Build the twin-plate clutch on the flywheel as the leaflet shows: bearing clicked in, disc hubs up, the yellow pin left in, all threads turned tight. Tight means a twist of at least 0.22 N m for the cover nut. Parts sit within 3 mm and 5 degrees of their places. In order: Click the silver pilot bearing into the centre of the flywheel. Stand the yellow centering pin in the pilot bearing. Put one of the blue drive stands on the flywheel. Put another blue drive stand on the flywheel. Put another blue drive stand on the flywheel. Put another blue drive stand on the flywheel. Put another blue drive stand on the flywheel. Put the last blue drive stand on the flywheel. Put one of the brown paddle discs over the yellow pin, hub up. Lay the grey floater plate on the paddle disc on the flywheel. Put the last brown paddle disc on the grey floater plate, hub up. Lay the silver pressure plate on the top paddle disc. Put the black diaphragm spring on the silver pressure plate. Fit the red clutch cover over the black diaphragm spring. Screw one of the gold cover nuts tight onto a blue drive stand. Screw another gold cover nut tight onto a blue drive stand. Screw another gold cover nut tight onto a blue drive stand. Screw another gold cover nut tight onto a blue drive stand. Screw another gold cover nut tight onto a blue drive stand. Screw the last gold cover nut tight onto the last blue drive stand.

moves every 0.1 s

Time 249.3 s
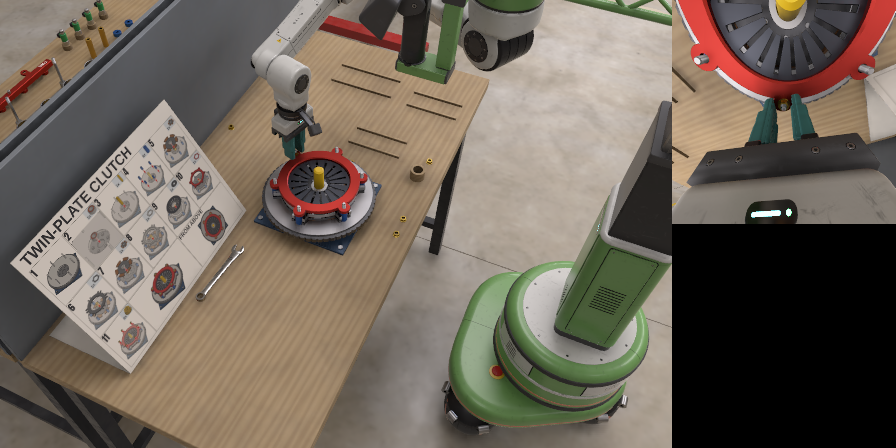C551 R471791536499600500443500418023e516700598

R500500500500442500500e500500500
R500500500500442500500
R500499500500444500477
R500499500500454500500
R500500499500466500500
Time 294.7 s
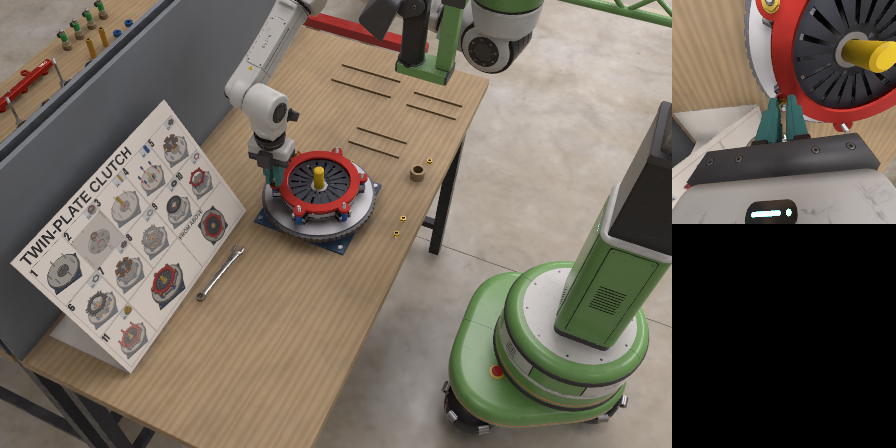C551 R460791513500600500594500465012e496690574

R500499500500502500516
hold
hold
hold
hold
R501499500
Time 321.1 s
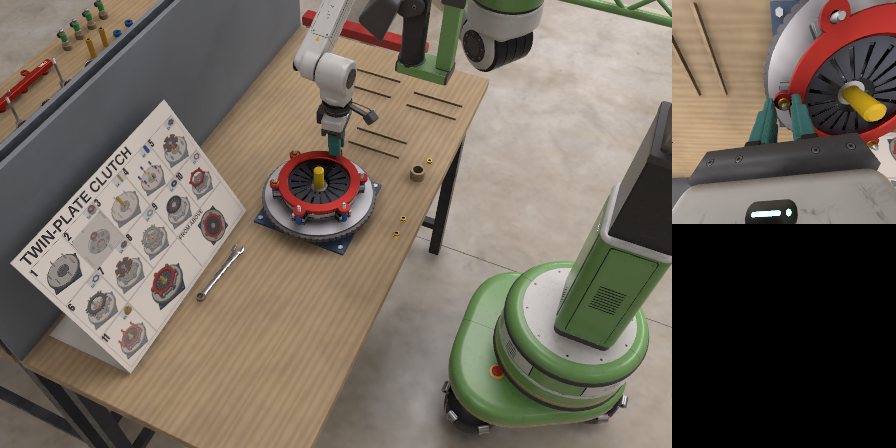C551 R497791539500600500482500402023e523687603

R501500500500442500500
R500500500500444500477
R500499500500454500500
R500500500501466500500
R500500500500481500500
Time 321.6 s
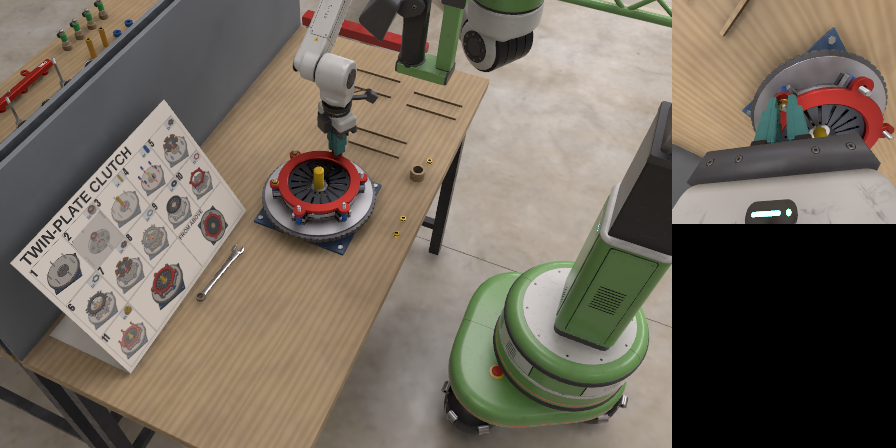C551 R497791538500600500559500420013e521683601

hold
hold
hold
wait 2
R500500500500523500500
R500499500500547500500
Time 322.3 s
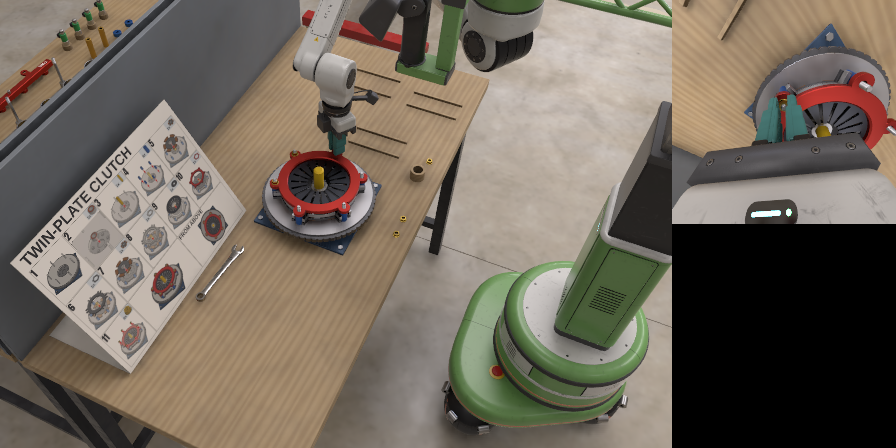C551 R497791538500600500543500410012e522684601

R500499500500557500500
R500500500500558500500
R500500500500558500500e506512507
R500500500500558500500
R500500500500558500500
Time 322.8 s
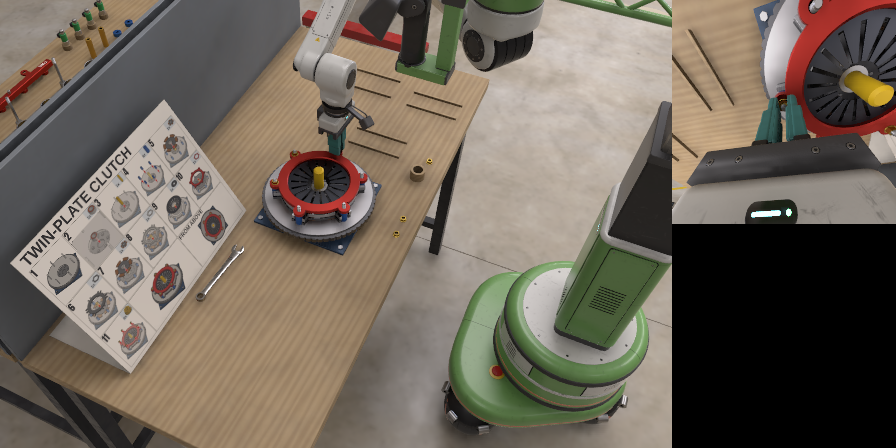C551 R497791538500600500443500418012e524689604

R500500500500558500500
R500500500500558500500
R500500500500558500500
R500500500500558500500
R500500500500558500500
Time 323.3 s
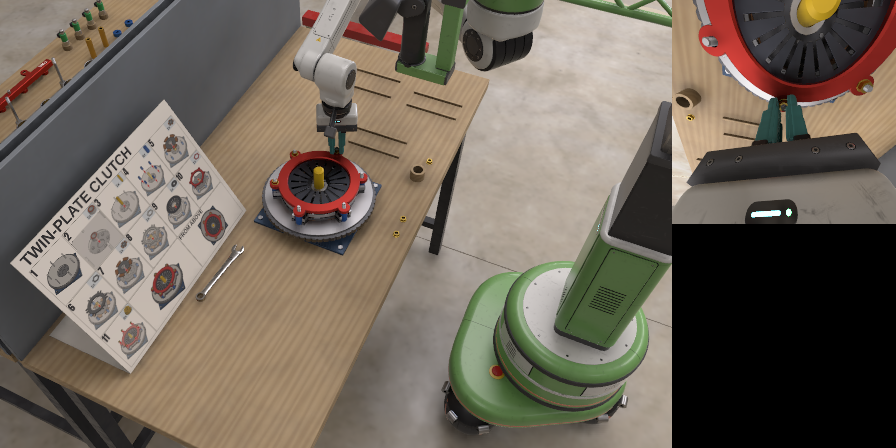C551 R497791538500600500400500509012e526695606

R500500500500557500500
R500500500500557500500
R500500500500558500500
R500500500500558500500
R500500500500558500500
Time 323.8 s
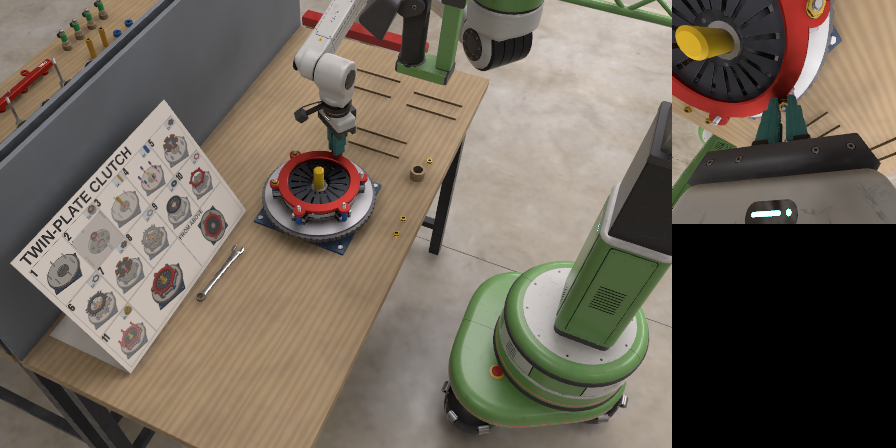C551 R497791538500600500457500590012e530702608

R501500500500558500500
R501500500500558501500e509520503
R501500500500558500500
R500500500500558500500
R501500500500558500500
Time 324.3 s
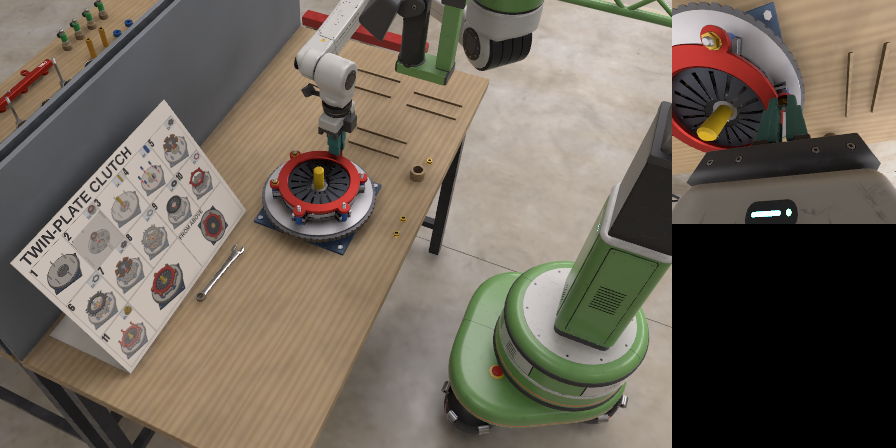C551 R497791538500600500557500582012e534711609

R500500500500558500500
R500500500500556500511
R500500500500546500500
R501500500500530500500
R500500500500495500500
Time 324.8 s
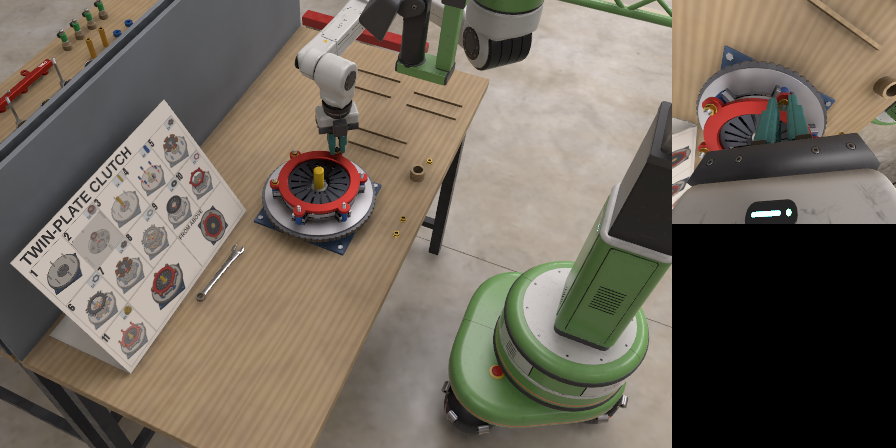C551 R497791539500600500598500521019e537719610

R500500500500462500500
R500499500500445500500
R501499500500442500500
R500499499499442500500
R500500499500442500500
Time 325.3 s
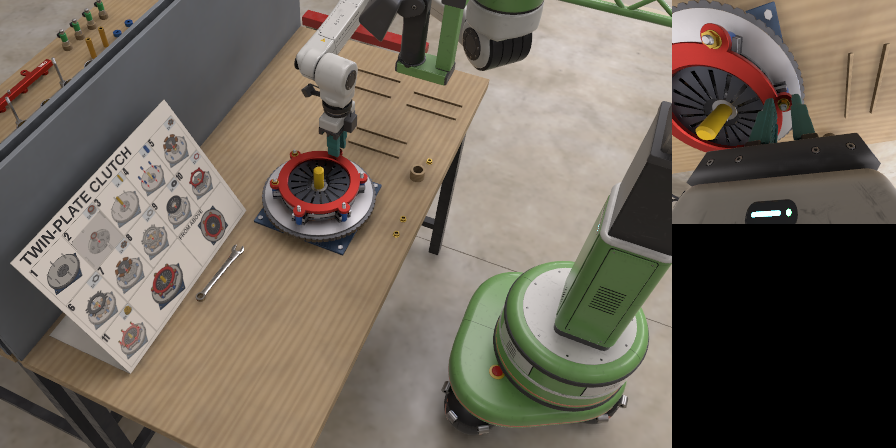C551 R497791538500600500538500593023e533710609

R500500500500442500500
R501500500500442500500
R500499500500442500500
R500499500500442500500
R500499500500443500500
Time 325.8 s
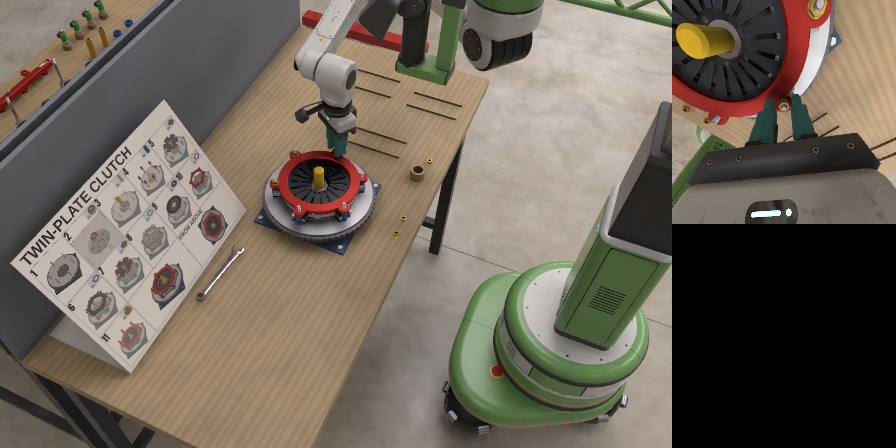C551 R497791539500600500438500579023e529701608

R500500500500443500500
R500500500500442500500e495490496
R500500500500442500500
R501499500500442500500
R500499500500442500500
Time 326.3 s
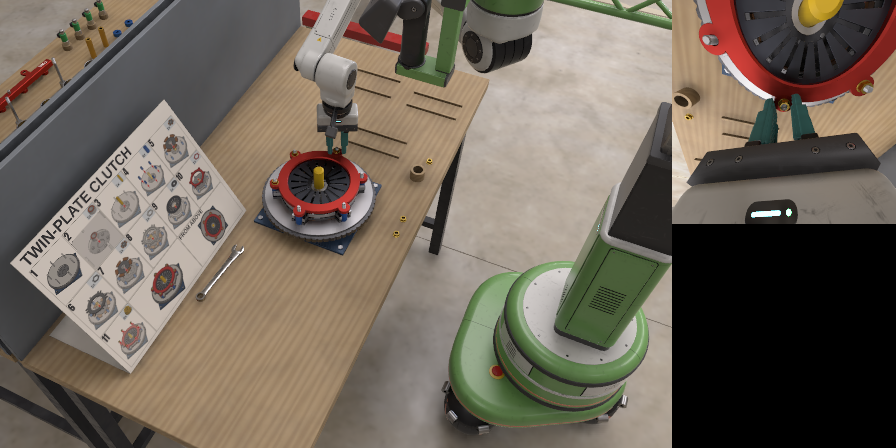C551 R497791538500600500401500486023e527695606

R500500500500442500500
R500500500500442499500
R500499500500442500500
R500499500500442500500
R500500500500442500500
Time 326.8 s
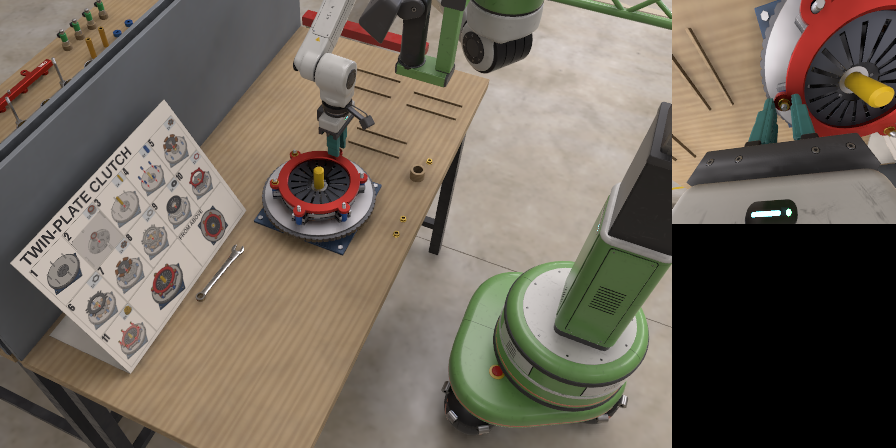C551 R497791539500600500463500407023e524689603

R500500500500443500500
R501500500500443500500
R501499500500444500477
R500499499500453500500
R500500500500466500500
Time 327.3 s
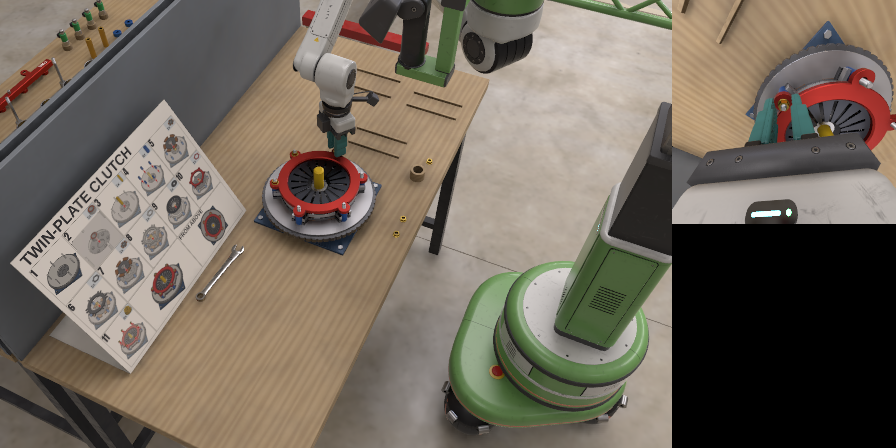C551 R497791538500600500552500415023e522684601

R500500501500482500500
hold
hold
R500499500501500500500
hold
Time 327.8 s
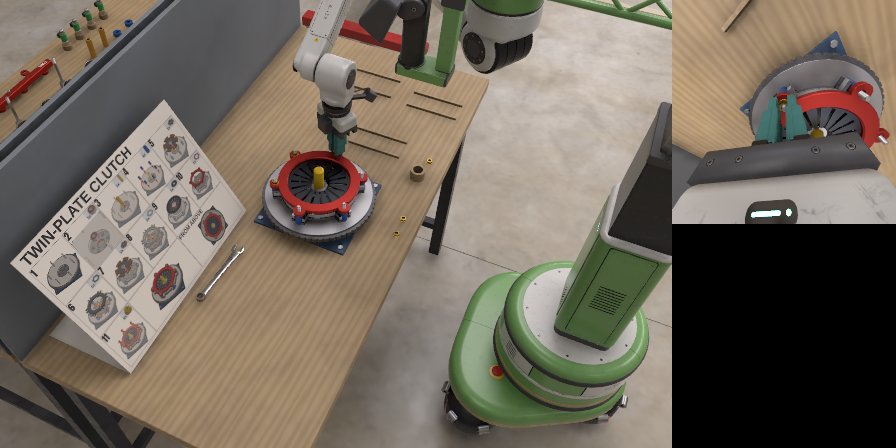C551 R497791539500600500561500421012e522684601

hold
hold
R500499500500523500500
R500499500500547500500
R500499500500557500500
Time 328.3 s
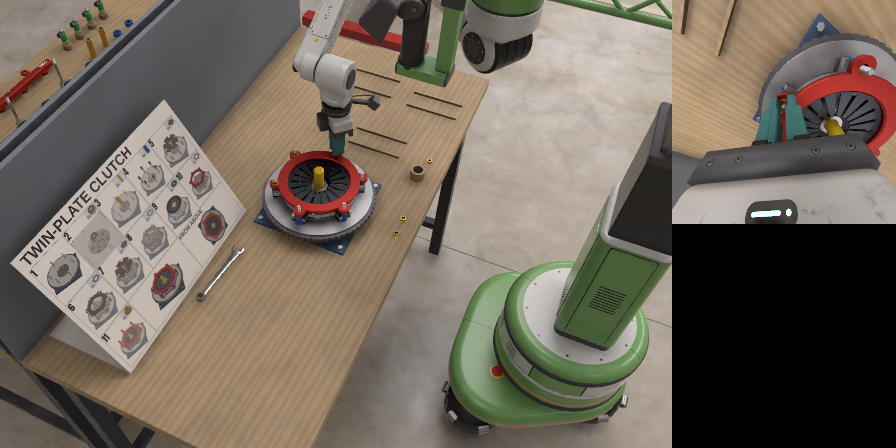C551 R497791538500600500523500403012e522685601

R500499500500557501500
R500499500500558501500
R500499500500558500500
R500499500500558500500
R500499500500558500500
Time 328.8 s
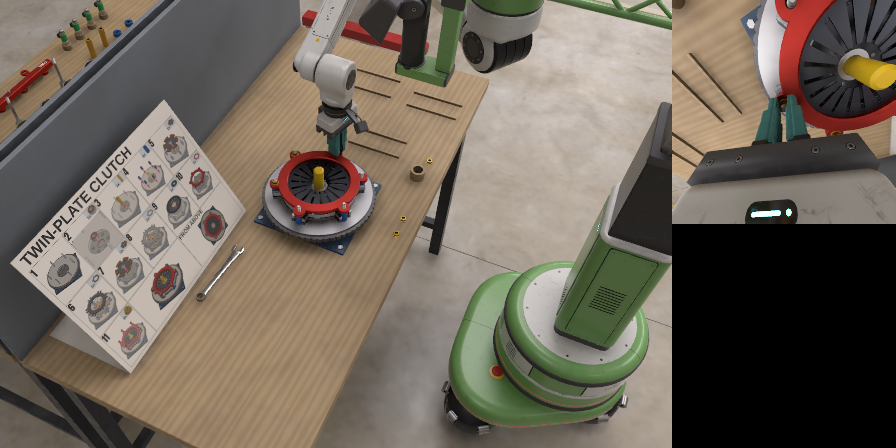C551 R497791538500600500427500431012e524690604

R500499501500558500500
R500499501500558500500
R500499501500558500500
R500499501500558500500
R500499501500558500500
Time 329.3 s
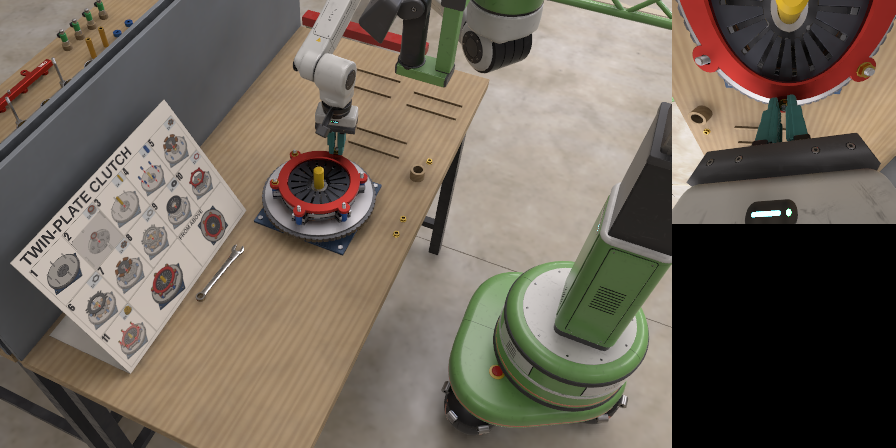C551 R497791538500600500404500529012e527695606

R500499501500558500500
R501499501500558500500
R501499501500558500500
R501499501500558500500
R501499500500557500500e508519504
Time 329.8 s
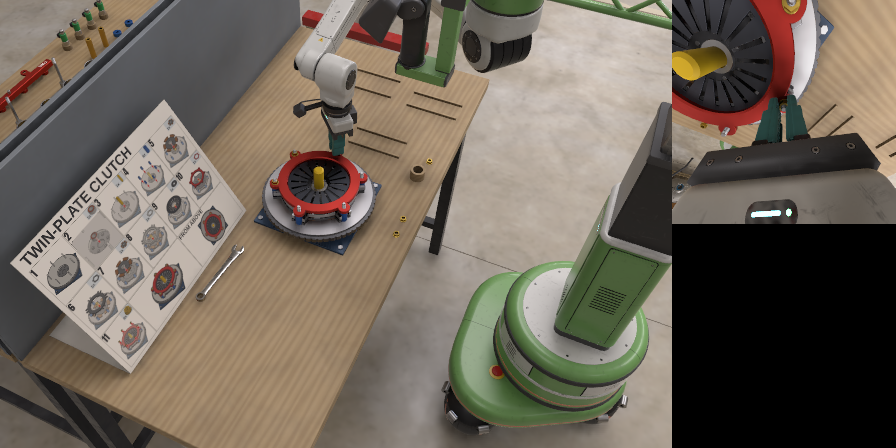C551 R497791538499600500477500597012e530702608

R501499500500553499500
R501499500500548499500
R501499500500546499500
R501499500500546500500
R501499500500546500500
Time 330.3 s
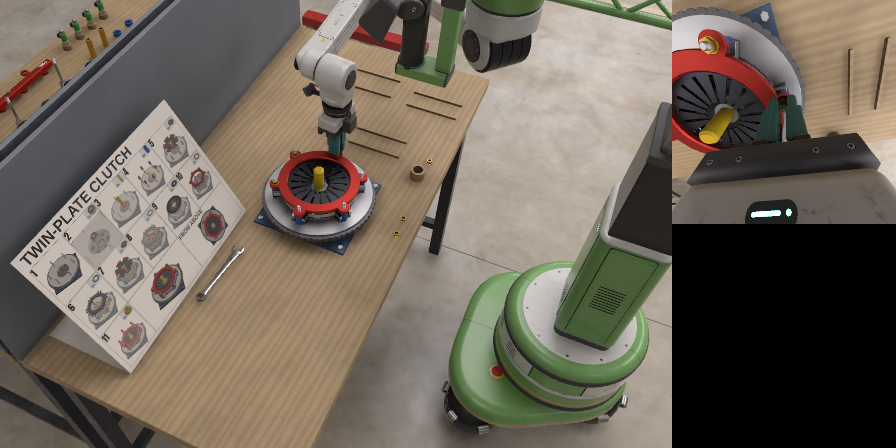C551 R497791538500600500559500581012e533710609

R501499500500544500500
R500500500500489500500
hold
hold
hold
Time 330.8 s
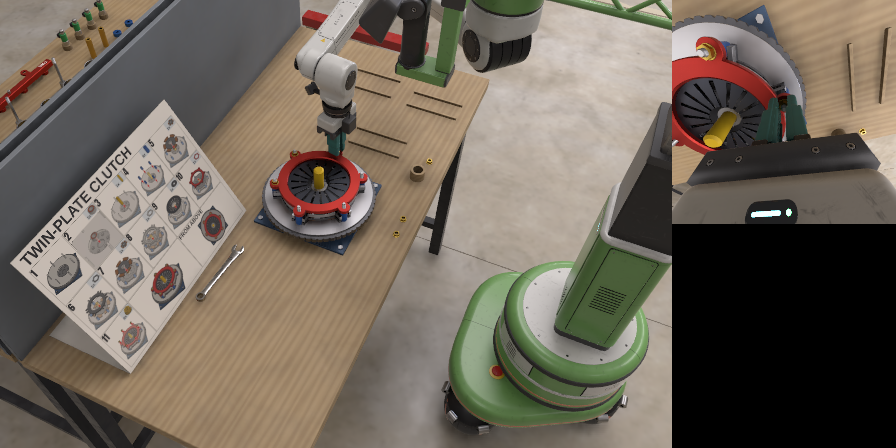C551 R497791538500600500558500581012e533710609

hold
R500500500500499500516
hold
hold
hold
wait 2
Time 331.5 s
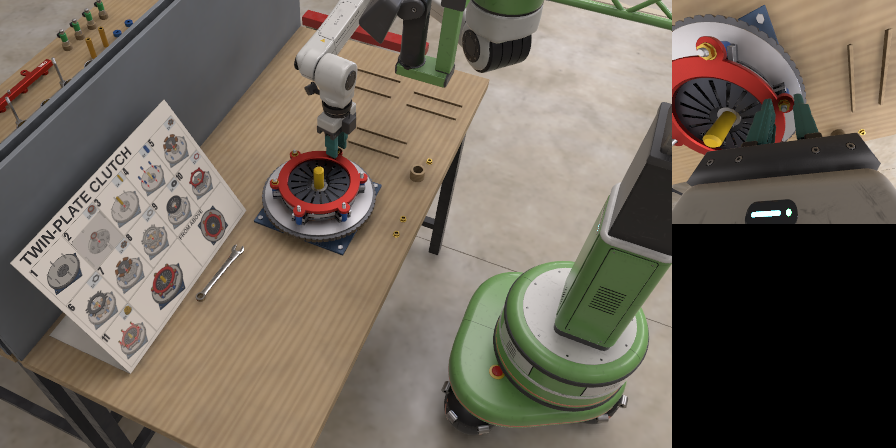C551 R497791539500600500558500582028e533710609

hold
hold
R501490500
R501481500
R500479500
R500483500
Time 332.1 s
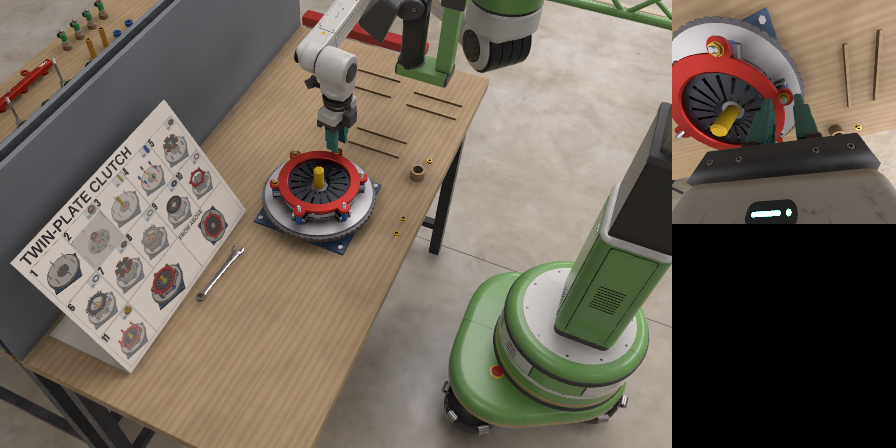C551 R497785538499600500558500582028e534707610

R500490500
hold
hold
hold
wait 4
B497501500
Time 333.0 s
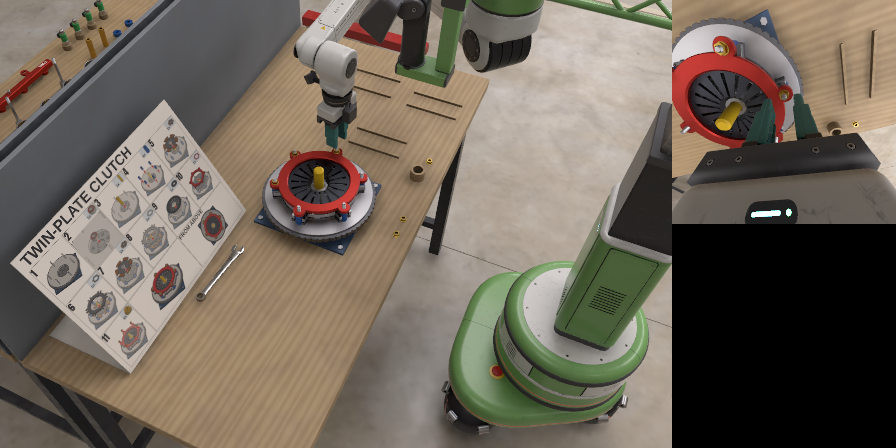C551 R497783539500600500557500582028e534705610

B487504500
B473509500
B461513500
B453516500
B447518500
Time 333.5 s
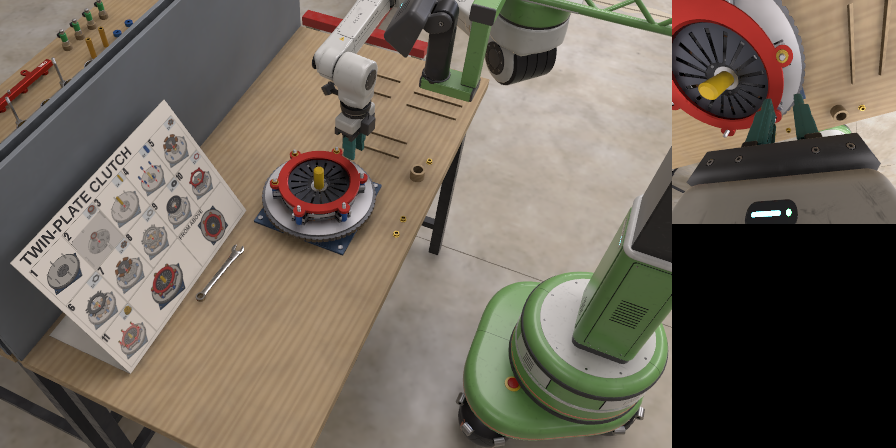C551 R509783527500600500557500582028e546705598

B444518500
B446518500
R500500500 B453516500
B463512500
B475508500
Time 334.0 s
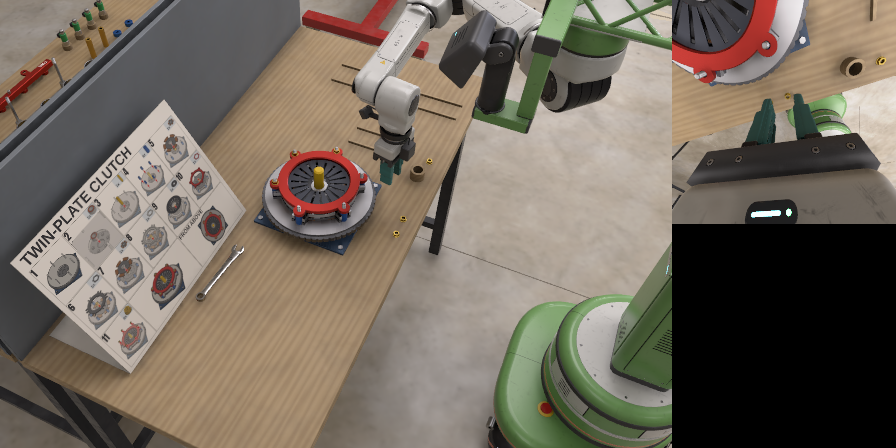C551 R530783508499600500557500582028e566705580

B488504499
hold
hold
hold
hold
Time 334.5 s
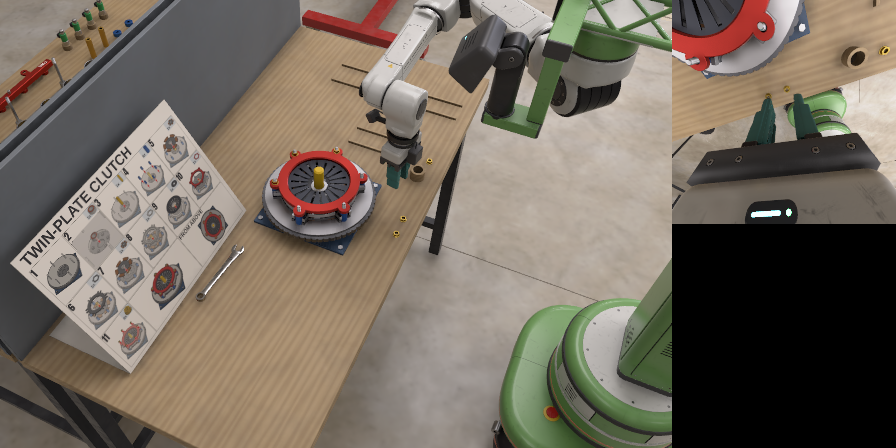C551 R532783506500600500558500582028e569705578

hold
R500502498500494500500 B500500500
R501505496500487500500
R501509493500478500500
R501512492500471500500
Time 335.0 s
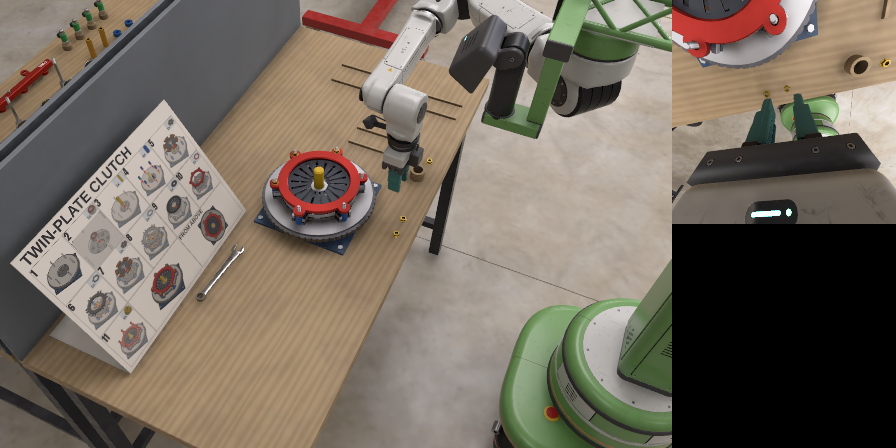C551 R532785504500600500542500591028e567706577

R501513490500466500500
R501513490500465500500
R501514490500465500500
R501514490500465500500
R500514490500464500500
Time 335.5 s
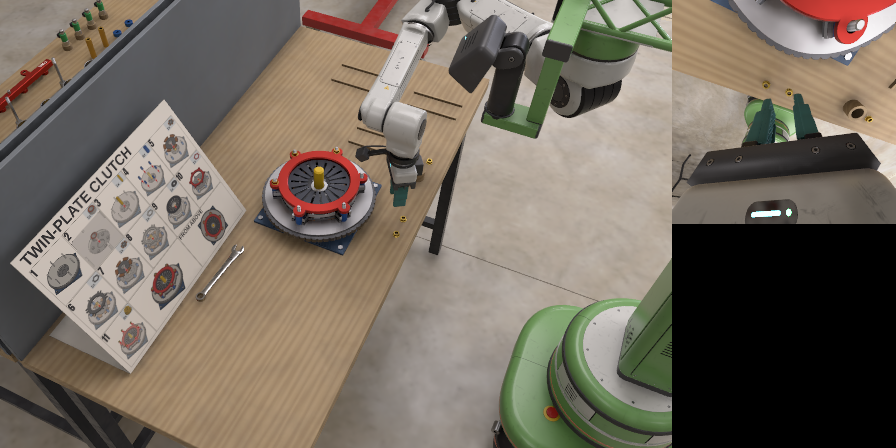C551 R533793499500600500481500598028e560707572

R500514490500464500500
R501513490500465500500
R501513490500465500500
R501514490500465500500
R501514490500466500500
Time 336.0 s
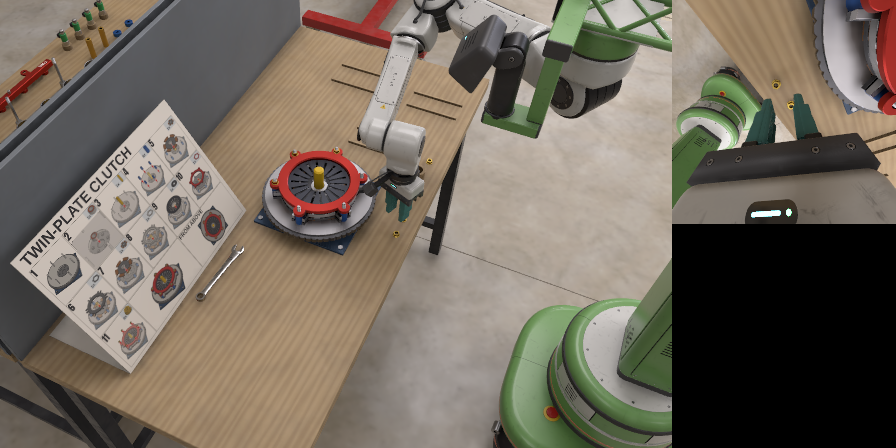C551 R533800494500600500425500567028e552707567

R501514493500470500500
R500513495500475500500
R500512497500482500500
R500509499500489500500
R501505500
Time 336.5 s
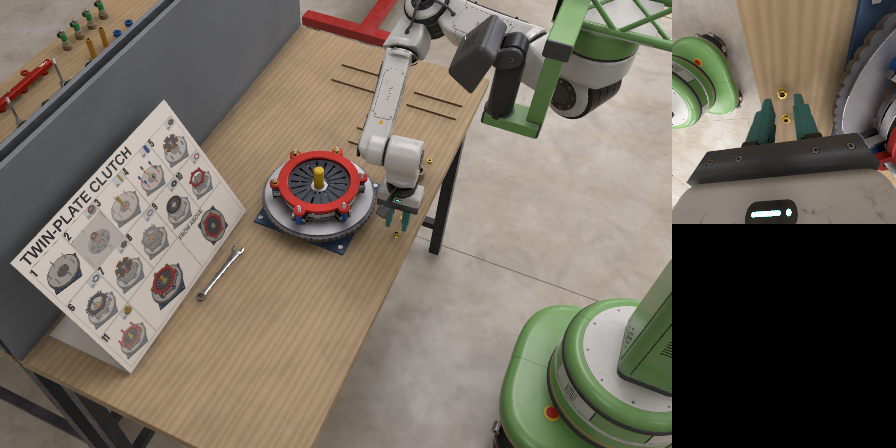C551 R533807492500600501405500532028e548708562

R500501500499499500500
hold
hold
hold
R501502500500506500500
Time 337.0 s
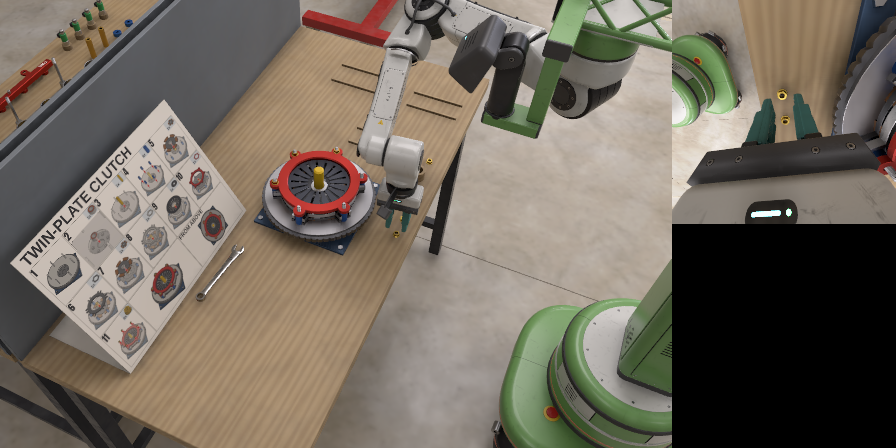C551 R533807492500600500405500531028e548709563

R501504499501512500500
R500507498501519500500
R500508498500524501500
R500508499500523501500
R500507499500518500500
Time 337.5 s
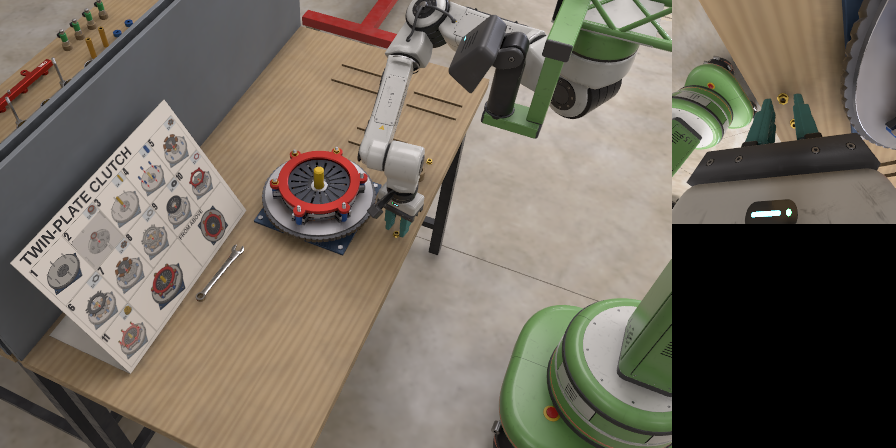C551 R533811491500600500420500560028e550715563

R500508499500511500500
R501508500500504500472
R501505500
R500502500500500500500
hold
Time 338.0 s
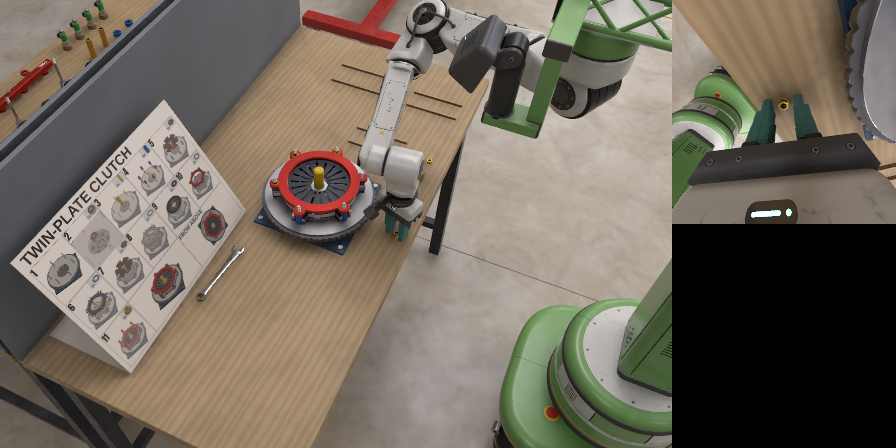C551 R533814491500600500427500568028e550718563

hold
hold
hold
hold
hold
hold
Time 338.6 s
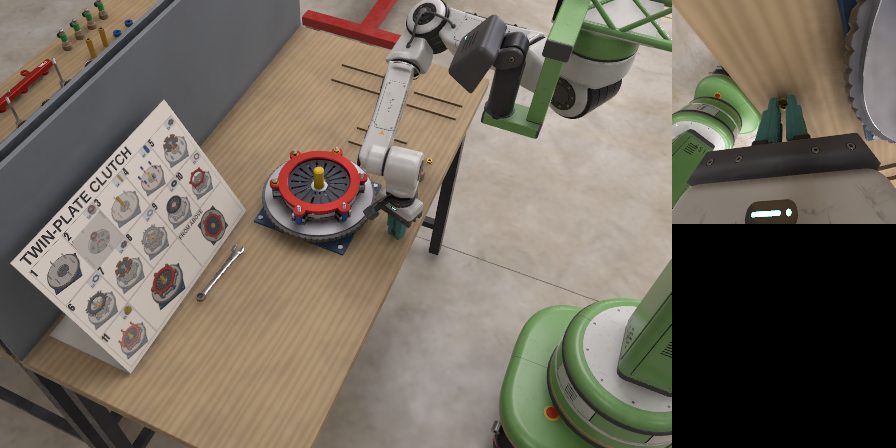C551 R533814491500600500427500568012e550718563

R500490500500496500500
R500479500500491500500
R500464500500486500500
R499454500500481500500
R494450500500474500500
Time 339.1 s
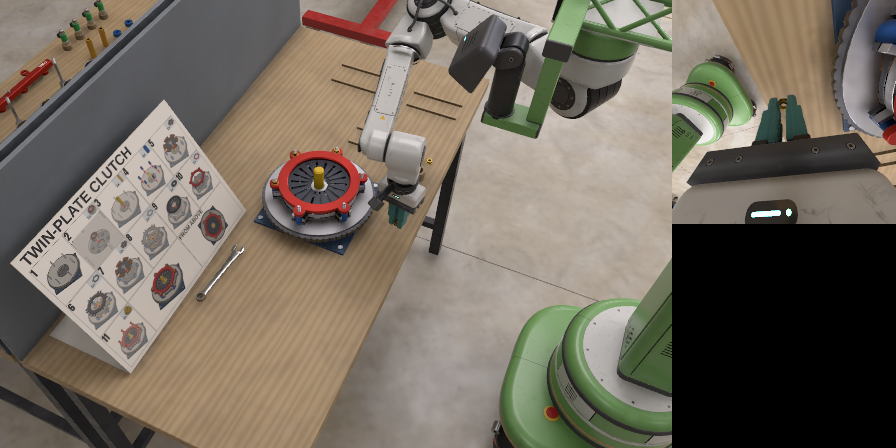C551 R533800491499600500415499553012e549707564

R488453500500468500500
R481463499500465499500
R475475499500464499500
R469488500500464500500
R466495500500463500500
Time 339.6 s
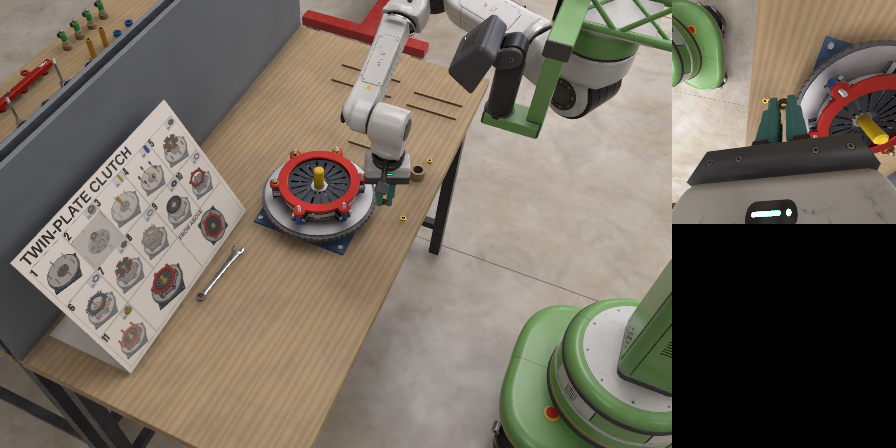C551 R522784491500600500400500494012e548692562

R464498501500463500500
R464499501500463501500
R465499500500463501500
R465499500500463500500
R464499500500463500500
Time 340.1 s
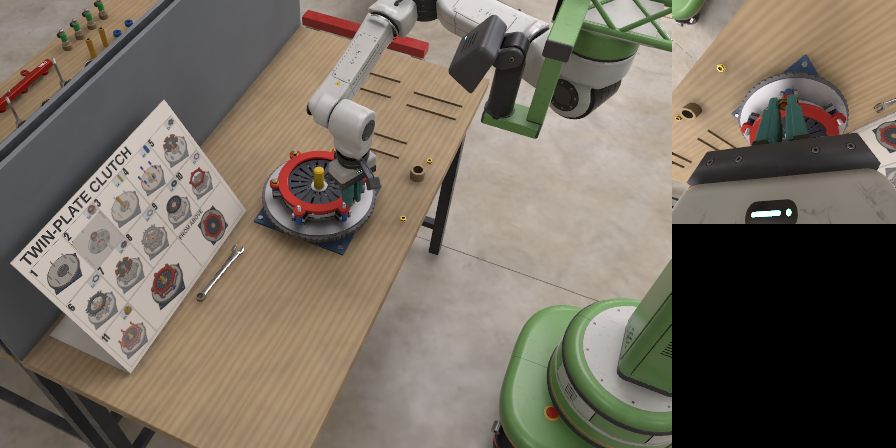C551 R503783491500600500426500433012e542694557

R465499500500463501500
R465498500500463501500
R465498501500463500500
R465499500500464500500
R467499500500465501500
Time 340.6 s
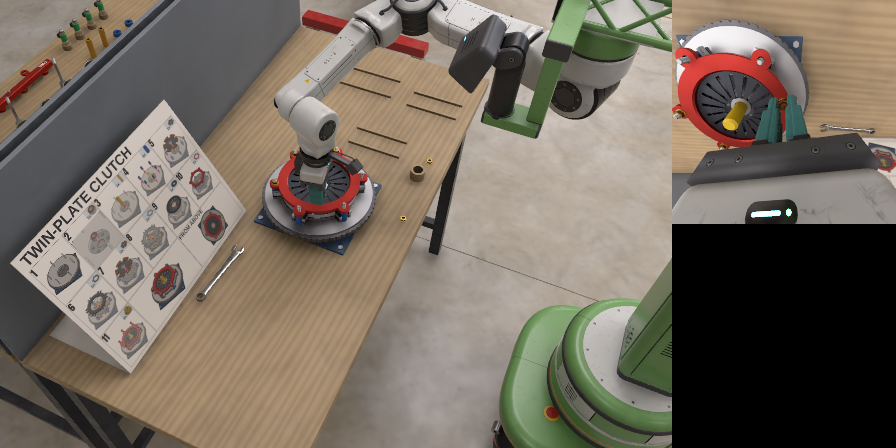C551 R485783491500600500483500401012e537698550

R472501500500469501500
R478504501500475501500
R487508500500483500500
R495510500500490500500
R499507500
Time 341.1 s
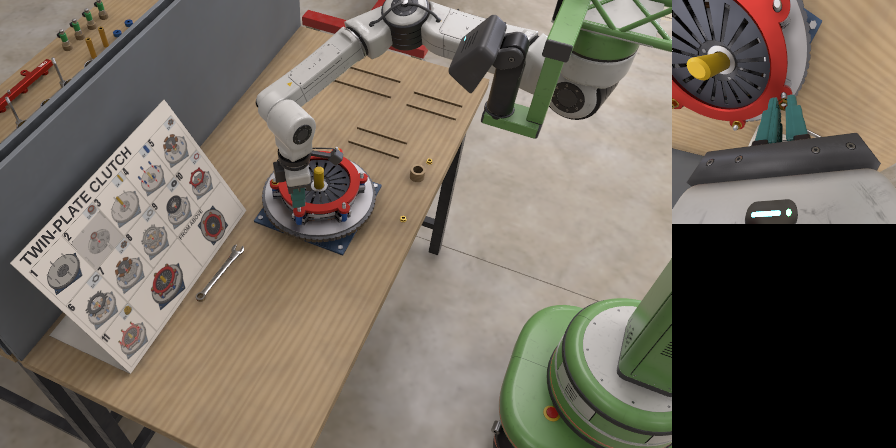C551 R475785491501600499522499402012e533703545

R500502500500499501500
hold
hold
hold
R501500500
R501502500501500500500
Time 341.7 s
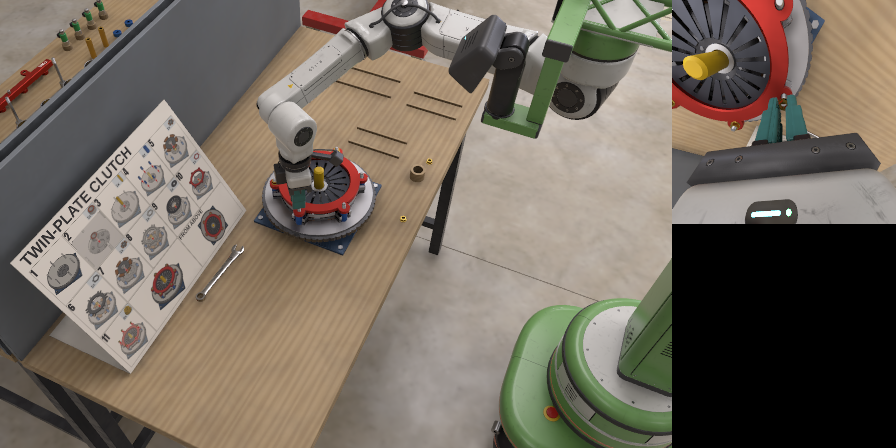C551 R475786491500600499523499403012e533703545

R501503499
R501504499
R500504500
R500505500
R500505499
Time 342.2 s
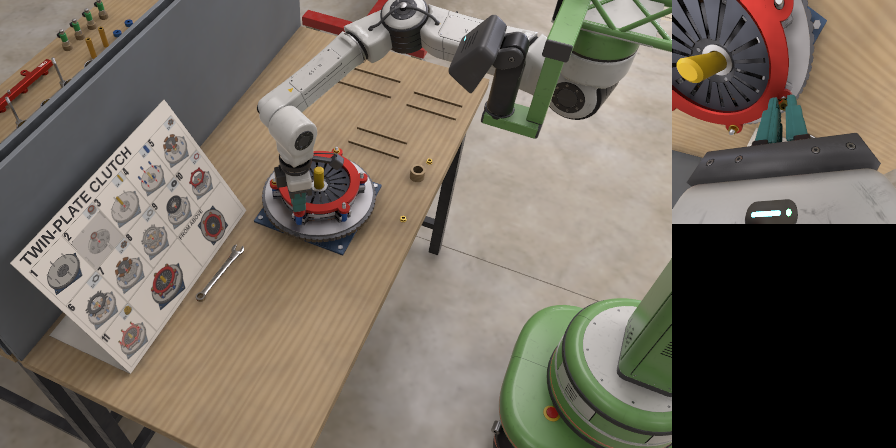C551 R475789491500600500523500403012e533704545

R501505500
R500503500
hold
hold
R501500500500523499500
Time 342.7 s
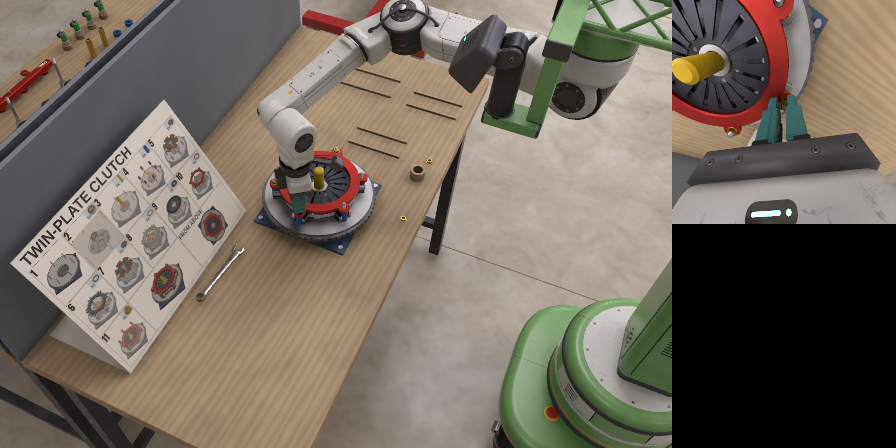C551 R475790491500600500520500402012e533705544

R501500500500546499500
R501500500500556500500
R501500500500557500500
R501500499500558500500
R501500499500558500500
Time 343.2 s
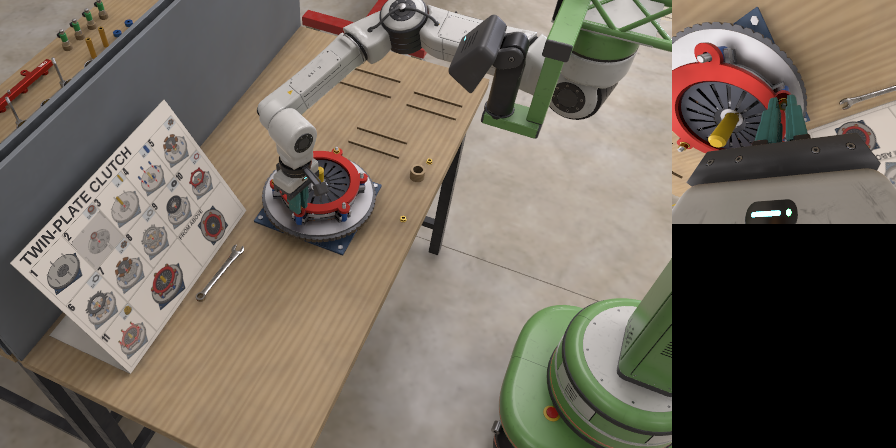C551 R475790491500600500427500431012e532704544

R501500499499558500500
R501500499499558500500
R501500499500558500500
R500500499500558500500
R500500499499558500500
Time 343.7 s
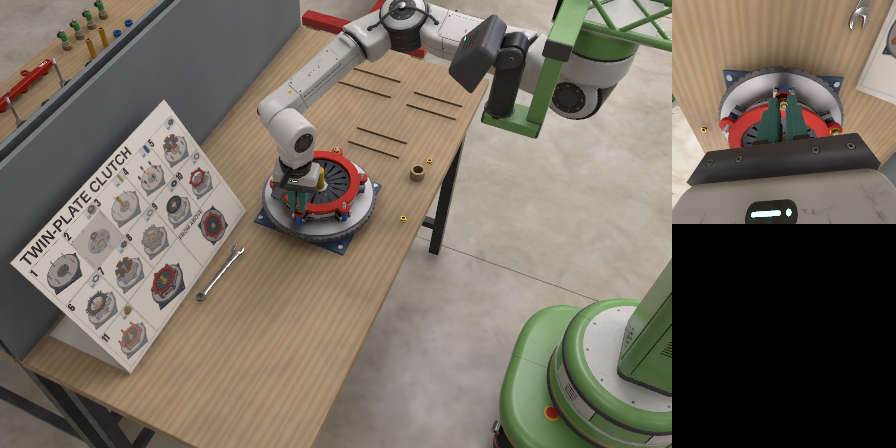C551 R475790491500600500404500529012e532702544

R500500499499558500500
R500500499500558500500
R500500499500558500500
R500500499500558500500
R500500499500558500500
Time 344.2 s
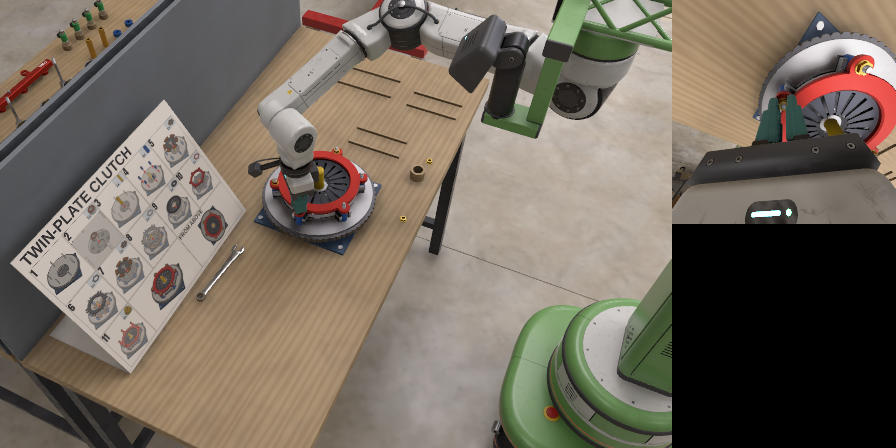C551 R475790491500600500477500597012e532701543

R499500499500558501500
R499500499500557501500
R499500500500557500500
R500500500500558500500
R500500500500558500500
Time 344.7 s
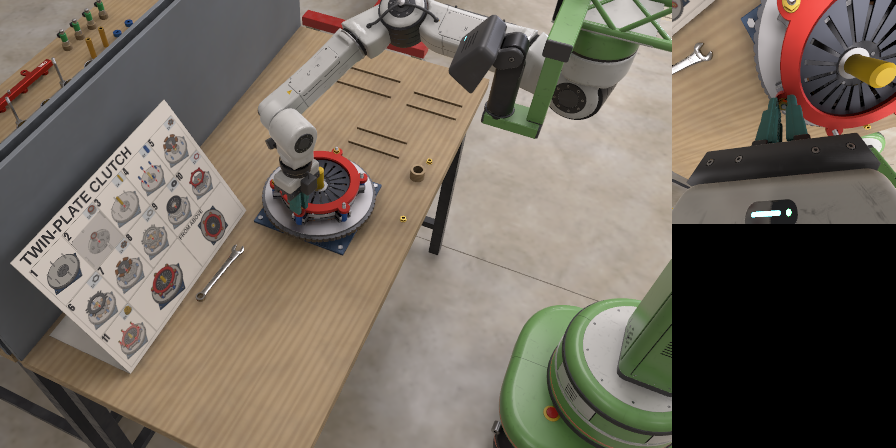C551 R475790491500600500573500569012e531699542

R500500500500558500500
R500500500500558500500
R500500500500556500511
R500500500500546500500
R500500500500530500500
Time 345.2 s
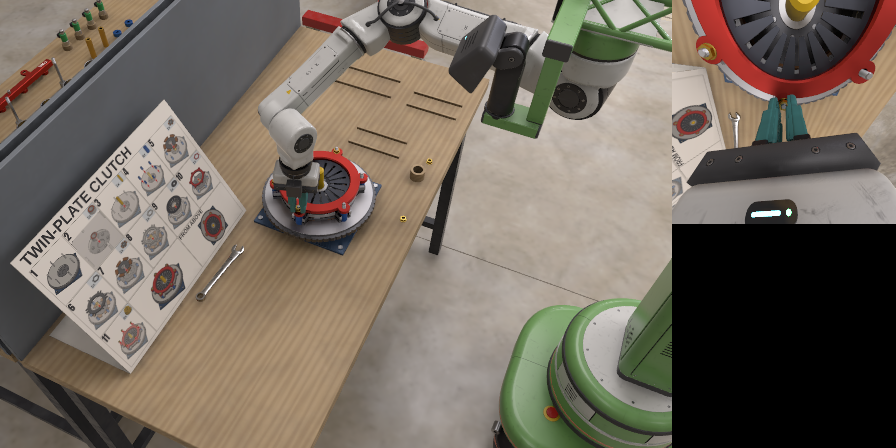C551 R475790491500600500599500483013e531696541

R500500500500496500500
R500499500500462500500
R500499500500445500500
R500500500500442500500
R500500500500442500500
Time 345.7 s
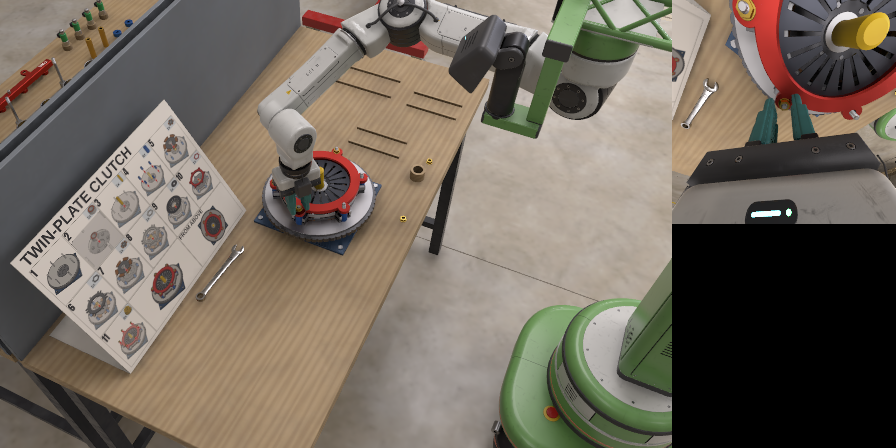C551 R475790491500600500585500553023e531698542

R501500500500442500500
R500500501500442501500
R500499500500442501500
R501499500500443500500
R501500500500443500500
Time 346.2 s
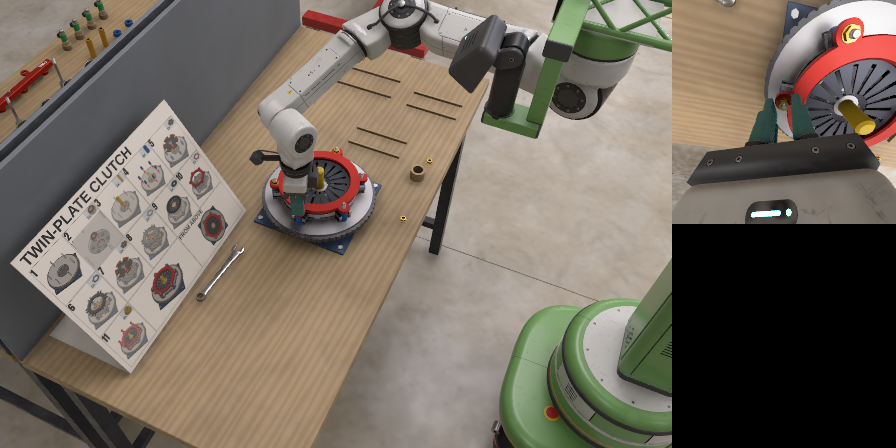C551 R475790491500600500497500600023e532700543

R500500500500442500500
R500499500500442500500
R500500500500442500500
R500500500500442500500
R500500500500442500500
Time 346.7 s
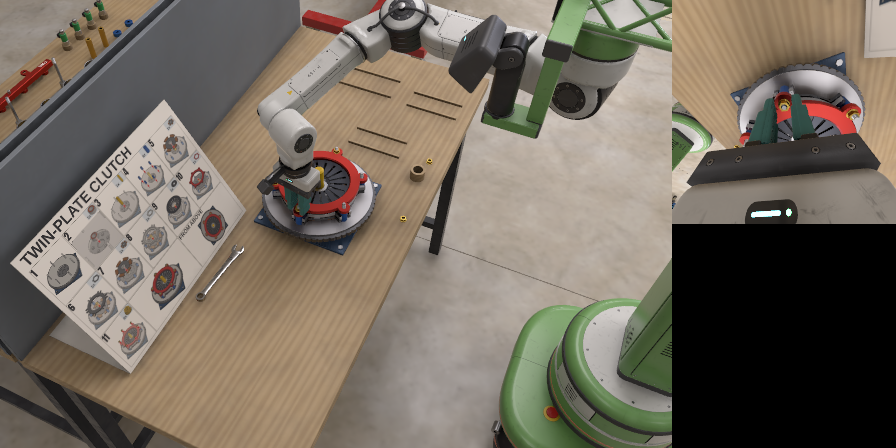C551 R475790491500600500412500547023e532703544

R500499500500442500500
R500500500500442500500
R500500500500442500500
R500500500500443500500
R501499500500443500500
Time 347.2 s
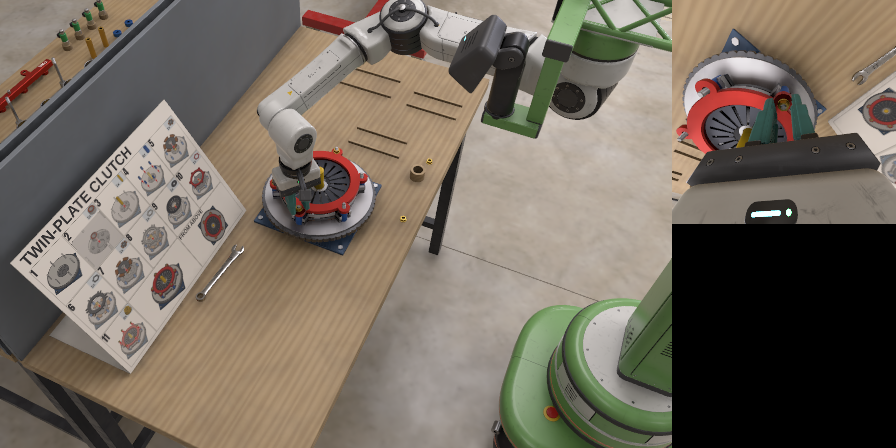C551 R475790491500600500415500447023e532704544

R501499500500442500500
R500500500500442500500
R500500500500442500500
R500500500500444500477
R500499500500454500500
